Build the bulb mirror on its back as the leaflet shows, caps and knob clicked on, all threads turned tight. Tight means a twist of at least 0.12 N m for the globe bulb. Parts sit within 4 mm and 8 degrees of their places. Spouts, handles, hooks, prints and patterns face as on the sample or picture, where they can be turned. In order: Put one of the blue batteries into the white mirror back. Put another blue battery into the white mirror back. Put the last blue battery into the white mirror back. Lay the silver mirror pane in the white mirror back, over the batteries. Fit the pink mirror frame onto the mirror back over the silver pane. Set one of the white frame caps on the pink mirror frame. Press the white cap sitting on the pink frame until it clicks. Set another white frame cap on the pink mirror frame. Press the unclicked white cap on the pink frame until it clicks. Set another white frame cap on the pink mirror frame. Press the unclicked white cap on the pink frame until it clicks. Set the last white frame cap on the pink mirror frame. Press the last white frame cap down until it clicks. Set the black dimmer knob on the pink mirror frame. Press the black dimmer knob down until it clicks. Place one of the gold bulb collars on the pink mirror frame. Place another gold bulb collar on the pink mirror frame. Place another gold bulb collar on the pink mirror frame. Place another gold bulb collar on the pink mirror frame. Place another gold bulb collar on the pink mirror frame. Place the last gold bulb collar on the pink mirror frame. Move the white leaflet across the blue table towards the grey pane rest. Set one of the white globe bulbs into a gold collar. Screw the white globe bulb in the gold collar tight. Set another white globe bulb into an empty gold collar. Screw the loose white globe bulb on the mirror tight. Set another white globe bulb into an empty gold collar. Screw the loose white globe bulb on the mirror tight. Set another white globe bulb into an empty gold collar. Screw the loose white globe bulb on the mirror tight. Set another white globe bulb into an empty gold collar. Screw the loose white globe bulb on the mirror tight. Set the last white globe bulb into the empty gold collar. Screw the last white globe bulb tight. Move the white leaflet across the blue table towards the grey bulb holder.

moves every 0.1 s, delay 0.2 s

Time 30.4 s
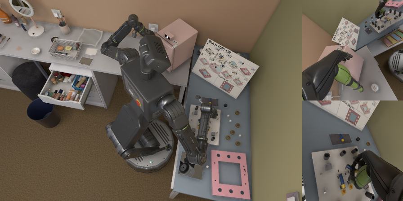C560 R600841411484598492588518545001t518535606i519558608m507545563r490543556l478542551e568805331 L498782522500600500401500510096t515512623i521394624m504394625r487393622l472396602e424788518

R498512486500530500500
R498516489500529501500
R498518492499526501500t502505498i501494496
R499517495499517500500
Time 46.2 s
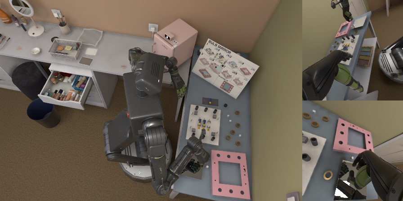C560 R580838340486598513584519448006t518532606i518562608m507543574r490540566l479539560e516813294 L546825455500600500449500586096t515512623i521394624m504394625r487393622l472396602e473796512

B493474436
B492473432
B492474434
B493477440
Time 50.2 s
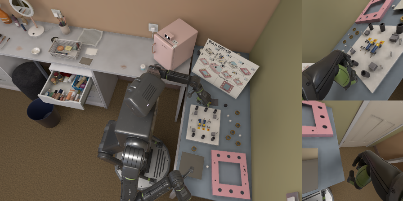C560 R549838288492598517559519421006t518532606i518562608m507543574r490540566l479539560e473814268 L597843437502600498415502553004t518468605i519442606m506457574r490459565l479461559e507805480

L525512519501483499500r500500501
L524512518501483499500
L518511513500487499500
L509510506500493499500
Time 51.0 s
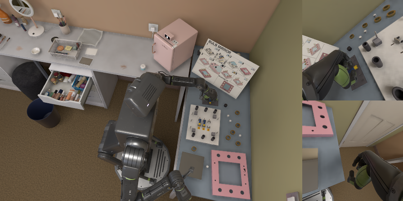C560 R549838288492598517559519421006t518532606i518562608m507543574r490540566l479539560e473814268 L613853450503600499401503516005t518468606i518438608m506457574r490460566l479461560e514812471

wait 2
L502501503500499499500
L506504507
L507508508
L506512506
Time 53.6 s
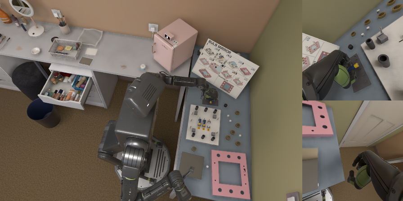C560 R549838288492598517559519421006t518532606i518562608m507543574r490540566l479539560e473814268 L616855453503600500401503515001t518465606i518442608m507457567r490460559l479460554e517812471

L490489451501501506500t501494497m500499498r500499498
L490495449501501505500
L489498449501502505500
L489498450501502506500m500499499r499498499l500499499
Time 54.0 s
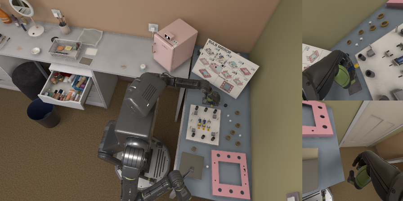C560 R549838288492598517559519421006t518532606i518562608m507543574r490540566l479539560e473814268 L613846437496600501402495517001t517465606i518442608m507456564r490459557l478459552e522813467

L490499452501501505500
L491502455501501505500
L492510463501501505500
L494516474500501504500
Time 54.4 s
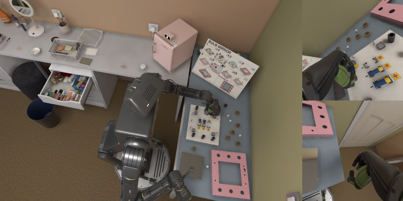C560 R549838288492598517559519421006t518532606i518562608m507543574r490540566l479539560e473814268 L609845415488599503403487519002t518465606i518442608m507455563r490457556l478458551e529817456

L496516486500501502500
L498512496
L499508500
hold
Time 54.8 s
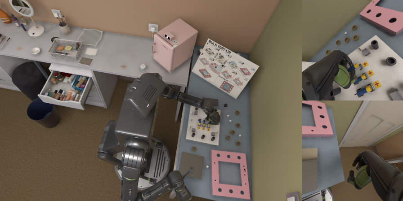C560 R549838288492598517559519421006t518532606i518562608m507543574r490540566l479539560e473814268 L607851403482598504404481520002t518465606i518442608m507455563r490457555l478458550e532820448

hold
hold
hold
hold
hold
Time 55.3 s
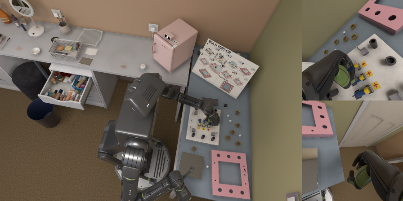C560 R549838288492598517559519421006t518532606i518562608m507543574r490540566l479539560e473814268 L607854403482598504404481520002t518465606i518442608m507455563r490457555l478458550e531820447

L499499501
hold
L499499501
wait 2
L499499502504499499500
L498498503508498498500
L497497502509499497500
L498498503509499497500
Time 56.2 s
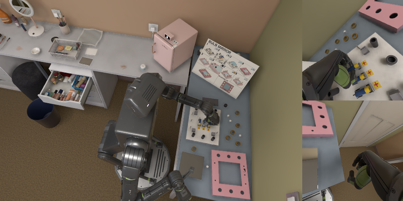C560 R549838288492598517559519421006t518532606i518562608m507543574r490540566l479539560e473814268 L606854404482598508403481518002t518465606i518442608m507455563r490457555l478458550e531820448

L499501502
L499503501502500500500
L499502499
L499500498
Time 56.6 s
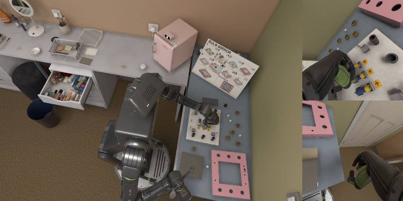C560 R549838288492598517559519421006t518532606i518562608m507543574r490540566l479539560e473814268 L606854405485597517403482515002t518465606i518442608m507455563r490457555l478458550e532820447

L499500499497500500500
L499501500494499501500
L499502501493500502500
L499503501493500502500
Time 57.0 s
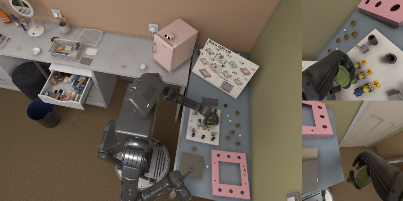C560 R549838288492598517559519421006t518532606i518562608m507543574r490540566l479539560e473814268 L606854404484598515403482516002t518465606i518442608m507455563r490457555l478458550e531820446

L499503501495500501500
L500502501497500500500t501495498i501506496
hold
hold
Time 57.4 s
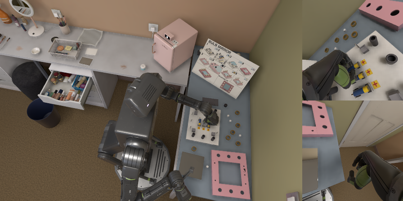C560 R549838288492598517559519421006t518532606i518562608m507543574r490540566l479539560e473814268 L606855404483598506403482517002t518465606i518442608m507455563r490457555l478458550e530821448

L500499501
hold
hold
hold
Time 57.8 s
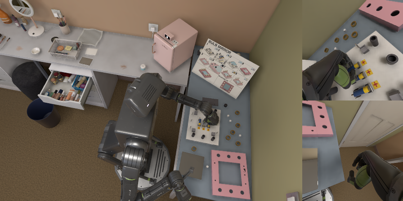C560 R549838288492598517559519421006t518532606i518562608m507543574r490540566l479539560e473814268 L606855404482598506403482517002t518465606i518442607m507455563r490457555l478458550e530820448

Lt501495498i501504498
L499500500t500498499i500502499
L498501501t500501500i500499500
Lt500503500i500498500
hold
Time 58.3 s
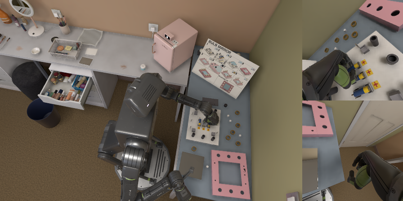C560 R549838288492598517559519421006t518532606i518562608m507543574r490540566l479539560e473814268 L606855404483598506403482517002t518466606i518442607m507455563r490457555l478458550e530820448

hold
Li500499500
Lt500502501
L499500500
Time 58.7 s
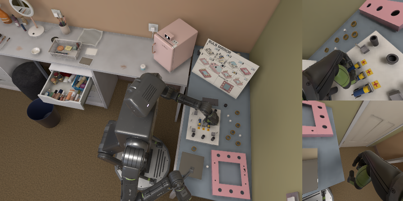C560 R549838288492598517559519421006t518532606i518562608m507543574r490540566l479539560e473814268 L606855404483598506403482517005t518467605i518440607m507455563r490457555l478458550e529820448

L499495500t500503501
L498489501500500500500
L500480501t500500501m500501502r500501502l500501501
L501473501i500499500m500501506r500502504l500501503
